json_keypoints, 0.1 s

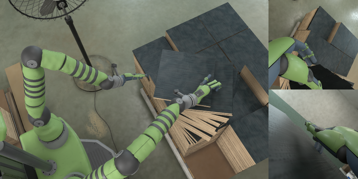R 929 -88 1090, 56 -7 -82, 82 13 55, 0, tips 73 112 91, 22 80 122, 5 84 130. L 665 192 1064, 94 -23 -26, 12 -50 86, 72, tips 15 2 144, 23 -84 144, 6 -84 144. Camera 410 -478 2505, 11 39 -91, 90 -44 -8
{"right": {"points": [861.2, -79.4, 1188.5, 920.5, -89.6, 1084.2, 937.0, -86.9, 1095.3], "thumb": [73.3, 112.4, 91.3], "index": [22.2, 80.1, 121.6], "middle": [4.9, 83.6, 129.8]}, "left": {"points": [553.0, 219.5, 1095.7, 670.8, 168.6, 1103.4, 660.0, 214.4, 1024.8], "thumb": [15.1, 2.2, 144.5], "index": [23.2, -84.4, 143.7], "middle": [6.0, -84.4, 143.6]}}

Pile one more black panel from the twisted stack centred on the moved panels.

{"right": {"points": [860.5, -76.8, 1188.6, 919.9, -87.0, 1084.4, 936.4, -84.2, 1095.5], "thumb": [73.3, 112.4, 90.9], "index": [22.8, 79.0, 120.7], "middle": [4.9, 83.7, 129.8]}, "left": {"points": [564.8, 193.7, 1141.0, 671.7, 123.4, 1152.4, 668.3, 164.4, 1070.8], "thumb": [15.2, 3.2, 143.9], "index": [23.2, -84.0, 143.7], "middle": [6.0, -84.8, 143.6]}}
